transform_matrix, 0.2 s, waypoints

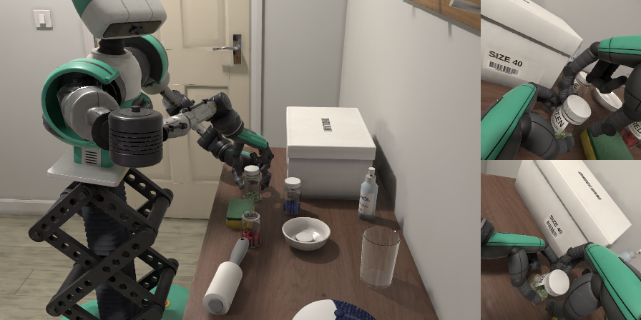R 419 -71 91, 0 0 -100, 86 50 0, 49, tips 14 14 124, 24 78 125, 6 79 125, -10 40 66, -22 39 60. L 421 -67 42, 16 -89 -42, -98 -18 0, 40, tips 14 -20 124, 24 -75 126, 6 -76 125, -10 -43 56, -22 -42 51. Camera 486 -1212 639, -8 91 -41, 100 8 -1
right matrix: -0.503 0.865 -0.002 0.419 0.865 0.503 0.001 -0.071 0.002 -0.001 -1.000 0.091; gripper: 0.049; thumb: 0.014 0.014 0.124; index: 0.024 0.078 0.125; middle: 0.006 0.079 0.125; ring: -0.010 0.040 0.066; little: -0.022 0.039 0.060
left matrix: 0.071 -0.984 0.163 0.421 -0.414 -0.178 -0.893 -0.067 0.908 -0.004 -0.420 0.042; gripper: 0.040; thumb: 0.014 -0.020 0.124; index: 0.024 -0.075 0.126; middle: 0.006 -0.076 0.125; ring: -0.010 -0.043 0.056; little: -0.022 -0.042 0.051

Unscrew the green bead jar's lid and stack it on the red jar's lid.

right matrix: -0.043 0.999 0.001 0.419 0.999 0.043 0.002 -0.070 0.002 0.001 -1.000 0.091; thumb: 0.015 0.015 0.124; index: 0.024 0.079 0.125
left matrix: 0.071 -0.984 0.163 0.421 -0.412 -0.178 -0.893 -0.066 0.908 -0.004 -0.418 0.042; gripper: 0.025; thumb: 0.015 -0.044 0.118; index: 0.023 -0.064 0.123; middle: 0.007 -0.066 0.123; little: -0.021 -0.042 0.051
